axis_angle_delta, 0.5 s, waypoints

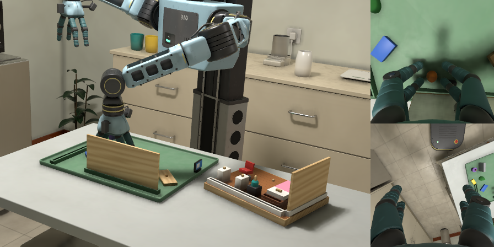R 432 -197 294, 0 0 -100, 0 100 0, 112, tips 19 -66 131, 19 66 131, -19 66 131, -19 -66 131. L 538 261 36, -4 -2 -100, -43 90 0, 34, tips 19 25 131, 19 -25 131, -19 -24 131, -19 25 131. Base. Camera 1240 1401 577, -61 -73 -31, -78 63 6

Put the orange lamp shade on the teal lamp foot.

right position: 0.0 0.0 0.0
left position: 0.0 0.0 -1.6; index: 0.0 0.0 0.0; middle: 0.0 0.0 0.0; ring: 0.0 0.0 0.0
base: 0.0 0.0 0.0
